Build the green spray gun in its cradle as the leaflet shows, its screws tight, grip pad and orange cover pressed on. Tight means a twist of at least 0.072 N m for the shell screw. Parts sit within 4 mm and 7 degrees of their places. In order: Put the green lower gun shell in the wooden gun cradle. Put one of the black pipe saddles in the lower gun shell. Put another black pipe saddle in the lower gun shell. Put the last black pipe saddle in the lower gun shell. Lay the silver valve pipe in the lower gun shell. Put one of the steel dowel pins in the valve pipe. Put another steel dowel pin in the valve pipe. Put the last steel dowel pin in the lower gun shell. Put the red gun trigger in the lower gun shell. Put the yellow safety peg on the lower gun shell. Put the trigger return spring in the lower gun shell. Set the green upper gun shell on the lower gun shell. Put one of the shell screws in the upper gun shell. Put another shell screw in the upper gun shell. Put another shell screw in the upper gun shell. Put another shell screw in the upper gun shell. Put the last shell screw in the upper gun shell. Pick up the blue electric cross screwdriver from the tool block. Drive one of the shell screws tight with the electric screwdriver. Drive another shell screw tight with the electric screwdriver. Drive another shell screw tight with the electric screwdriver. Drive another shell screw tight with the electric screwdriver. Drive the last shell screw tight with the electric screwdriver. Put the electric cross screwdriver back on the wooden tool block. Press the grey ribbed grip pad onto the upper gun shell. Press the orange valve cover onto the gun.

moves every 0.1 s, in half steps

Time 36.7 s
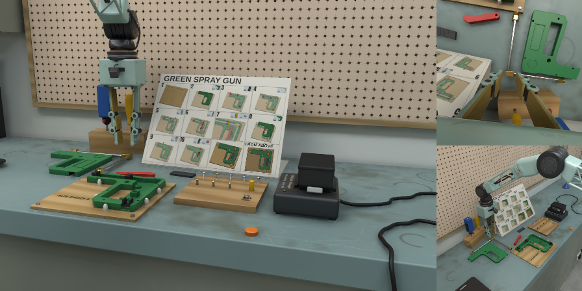C513 R428567557500600499403500525041e422429452

hold
R500500500
hold
hold
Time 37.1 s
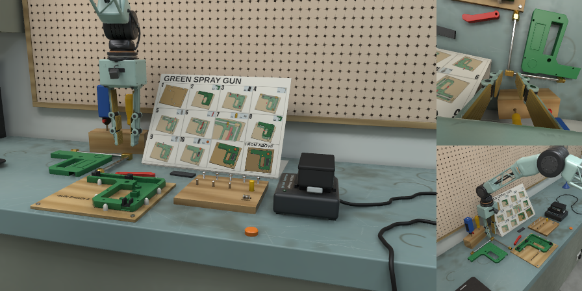C513 R428567557500600500403500525041e422428451

hold
R500522497500500500496
R500542497
R500548497
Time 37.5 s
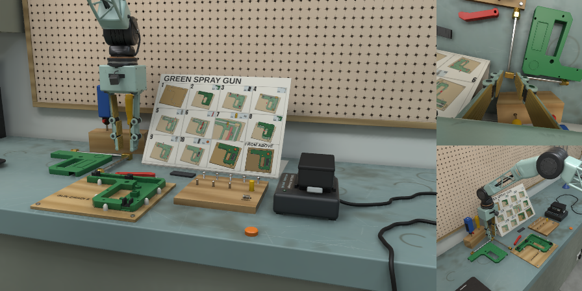C513 R428572556500600500403500525037e422430452

R500530500
R500512500
R500506500
hold
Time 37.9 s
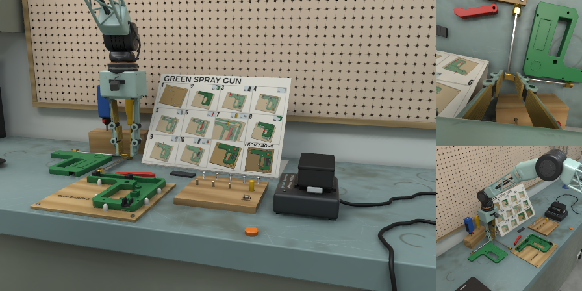C513 R428575556500600500403500525037e422433453

R500500500500502500464
hold
R500500500500500500500
hold
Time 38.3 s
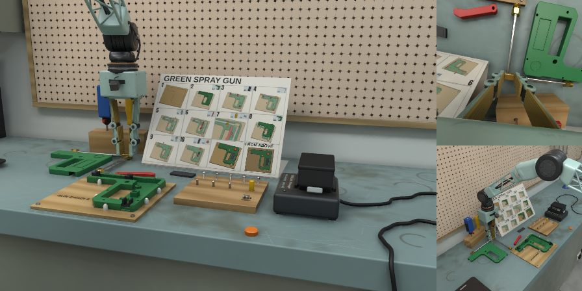C513 R428575556500600500403500525030e422433453

hold
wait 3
R500478500
R501456496
R512438474
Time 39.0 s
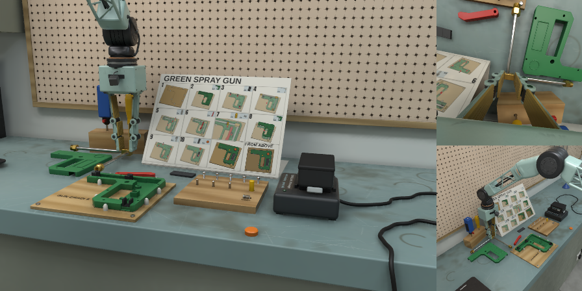C513 R428569555501600501403500525030e422430452

R526444446
R540462418
R546478405
R549494399
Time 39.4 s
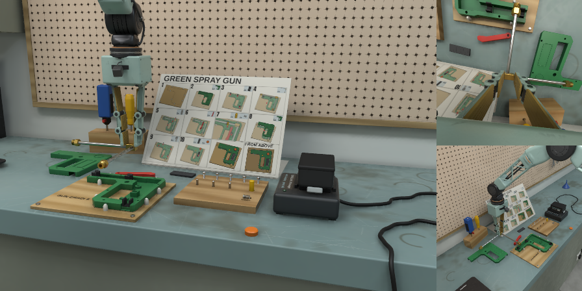C513 R437563539500600503403500525030e426411443

R550494398
R549494396
R550494398
R549494399
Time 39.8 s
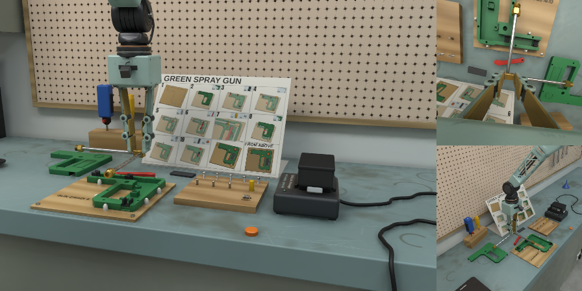C513 R447562518500600503403500525030e432397434

R549494399
R549496399
R549496399
R547502408
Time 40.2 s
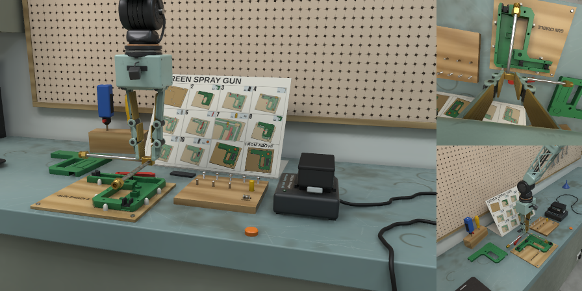C513 R455562500500600503403500525030e439386424

R539510420
R524522452
R510528480
R503520497
